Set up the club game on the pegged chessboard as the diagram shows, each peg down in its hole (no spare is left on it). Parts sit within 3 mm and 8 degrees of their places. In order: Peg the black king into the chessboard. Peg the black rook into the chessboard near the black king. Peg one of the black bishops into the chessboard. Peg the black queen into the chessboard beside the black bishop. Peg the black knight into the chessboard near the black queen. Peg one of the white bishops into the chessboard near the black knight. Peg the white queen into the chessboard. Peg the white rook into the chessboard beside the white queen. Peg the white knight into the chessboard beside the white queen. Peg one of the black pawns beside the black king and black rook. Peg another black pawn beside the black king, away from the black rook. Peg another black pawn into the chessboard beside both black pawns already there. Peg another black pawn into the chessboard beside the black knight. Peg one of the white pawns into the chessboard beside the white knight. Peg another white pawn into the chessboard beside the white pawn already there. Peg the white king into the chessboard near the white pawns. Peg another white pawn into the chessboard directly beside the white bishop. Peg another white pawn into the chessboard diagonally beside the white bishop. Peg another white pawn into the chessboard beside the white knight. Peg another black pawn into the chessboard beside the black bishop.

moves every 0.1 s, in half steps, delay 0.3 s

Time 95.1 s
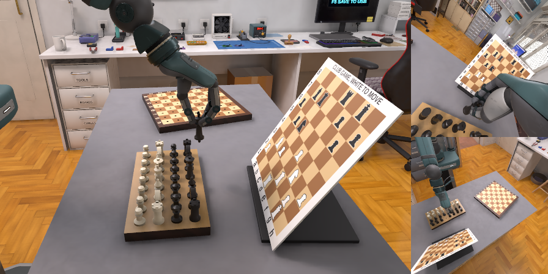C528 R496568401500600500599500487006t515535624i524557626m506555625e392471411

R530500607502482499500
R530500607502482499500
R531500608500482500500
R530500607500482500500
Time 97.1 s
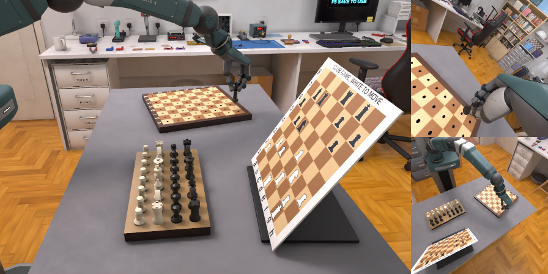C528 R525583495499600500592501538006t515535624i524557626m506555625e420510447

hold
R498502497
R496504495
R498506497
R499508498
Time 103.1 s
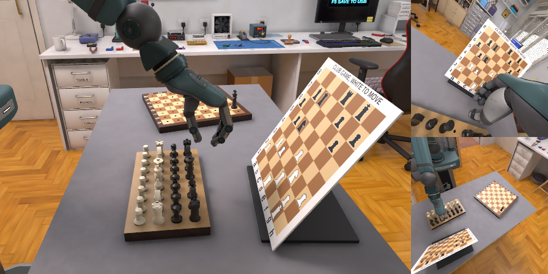C528 R500573388500600500598500478019t515530625i524564625m506564625e397475406

R486520436498510501500
R493524463500506500500
R496524484
R496514495
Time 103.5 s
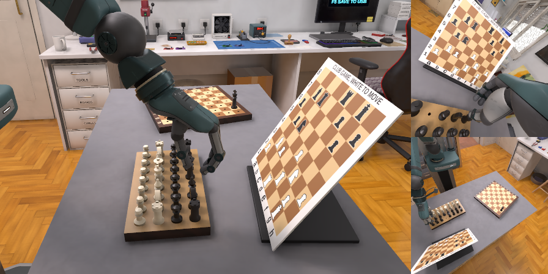C528 R495575367500600500594500466019t515530625i524564625m506564625e397476399

hold
hold
R500500500500500500500
R500504500
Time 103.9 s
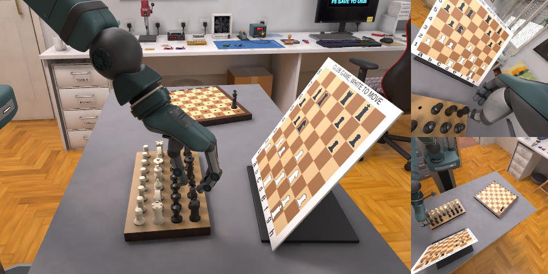C528 R494580362500600500593500463019t515530625i524564625m506564625e398478397

R503518500
R503532500
R501538502
R500536500
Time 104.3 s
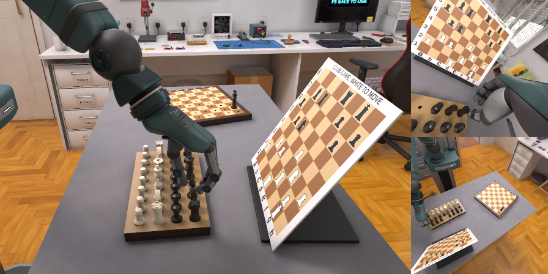C528 R494580362500600500593500463019t515530625i524564625m506564625e398478396

R500532500
R500524500
R500512500
R500504500
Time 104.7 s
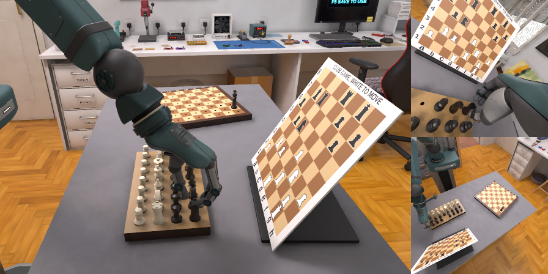C528 R495588362500600500593500463019t515530625i524564625m506564625e402481395

hold
Rt500506500i500495500m500495500
hold
Rt500506500i500495500m500495500
Rt500501499i500500499
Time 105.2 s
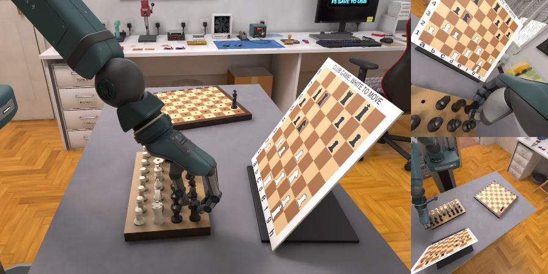C528 R495591362500600500593500463019t515530625i524564625m506564625e403482395

Rt501508498i499496499m500498499
Rt501514496i499493498m500496498
Rt501516495i499492498m499495497
Rt501512496i499493498
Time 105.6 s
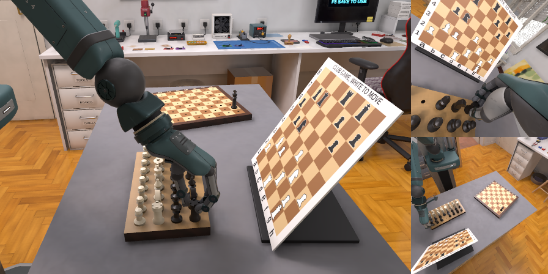C528 R495591362500600500593500463013t515533625i524561626m507560626e403482395

hold
hold
R500488500
R500474500
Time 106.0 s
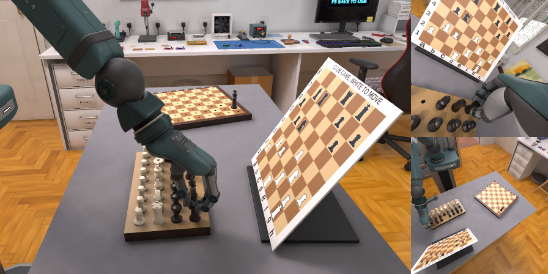C528 R495591362500600500593500463010t515535625i524561626m506560625e403482395

R500458500
R500446503
R503432518500496500500
R506426540500492500500
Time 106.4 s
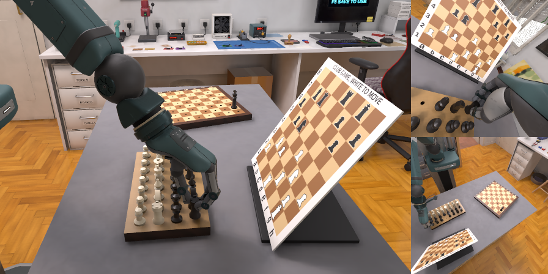C528 R495588362500600500593500463010t515535624i524561626m506559625e402481395

R511444573500486500500
R514468598500482500500
R519484612501480502500
R520490614501480502500t502512496i498492497
